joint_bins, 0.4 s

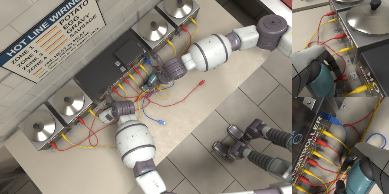R joints 88 8 -83 77 -114 61 -14, 764 290 88, 21 87 -45, 5 -47 -88, 14, tips 24 34 133, 26 83 135, 9 54 93. L joints 104 55 -108 80 -116 60 -46, 834 478 45, 33 -34 -88, -6 -94 34, 2, tips 25 -41 133, 28 -70 135, 9 -56 78. Torso joints 502. Base. Camera 571 450 1260, 13 -12 -98, -73 -68 -2

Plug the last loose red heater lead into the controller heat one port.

128 128 128 129 128 128 129 30 128 128 128 128 128 128 128 128 128 125 115 130 108 139 135 124 0 128 128 128 128 128 128 128 128 128 128 128 128 128
